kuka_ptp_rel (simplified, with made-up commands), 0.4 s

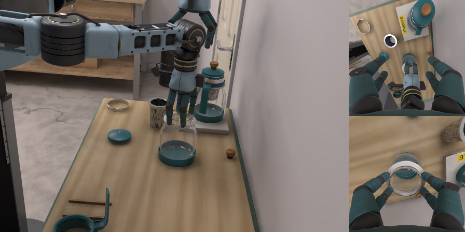R joints 87 -5 -90 48 87 -88 -37, 552 39 998, 1 0 -100, 0 100 0, 61, tips 19 -41 131, 19 36 131, -19 36 131, -19 -40 131. L joints 117 31 -103 78 -68 96 47, 530 162 1173, 0 0 -100, 100 3 0, 85, tips 19 50 131, 19 -50 131, -19 -50 131, -19 51 131. Torso joints 756. Base. Camera 791 -871 1474, -24 86 -46, 95 31 7

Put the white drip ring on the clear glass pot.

R: PTP_REL {A1 0.04, A2 0.02, A3 0.04, A4 -0.05, A5 0.01, A6 -0.06, A7 -0.07}
R: GRIP(74.9)
R: SET_thumb({thumb_x -0.6, thumb_y -15.5, thumb_z 0.9})
R: SET_index({index_x 0.0, index_y 27.2, index_z 2.8})
R: SET_middle({middle_x 0.0, middle_y 27.4, middle_z 3.1})
R: SET_ring({ring_x 0.0, ring_y -22.2, ring_z 2.0})
L: PTP_REL {A1 -0.02, A2 -0.02, A3 -0.01, A4 -0.07, A5 0.00, A6 0.00, A7 -0.05}
L: GRIP(85.1)
